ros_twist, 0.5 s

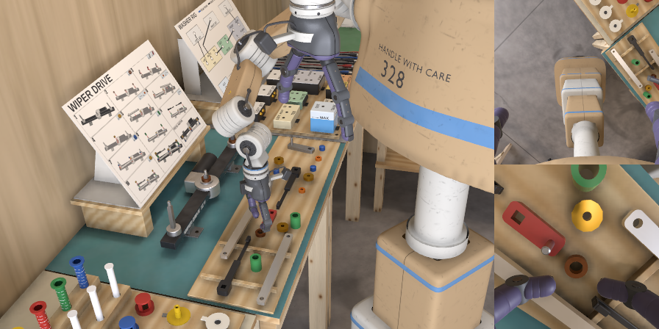R 235 -340 35, 0 0 -100, 23 97 0, 34, tips 0 -26 130, 0 25 131. L 346 21 526, 0 0 -100, 0 -100 0, 126, tips 0 75 146, 0 -74 147. Base. Camera 802 607 915, -42 -73 -54, -84 54 -7

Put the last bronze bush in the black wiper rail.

right_twist: {linear: {x: 0.000, y: -0.001, z: -0.066}, angular: {x: 0.00, y: 0.00, z: 0.00}}
right_gripper: {position: 0.035}
right_thumb: {thumb_x: 0.000, thumb_y: 0.000, thumb_z: 0.000}
right_index: {index_x: 0.000, index_y: 0.000, index_z: 0.000}
left_twist: {linear: {x: 0.000, y: 0.000, z: 0.000}, angular: {x: 0.00, y: 0.00, z: 0.00}}
left_gripper: {position: 0.126}
left_thumb: {thumb_x: 0.000, thumb_y: 0.000, thumb_z: 0.000}
left_index: {index_x: 0.000, index_y: 0.000, index_z: 0.000}
cmd_vel: {linear: {x: 0.000, y: 0.000}, angular: {z: 0.000}}
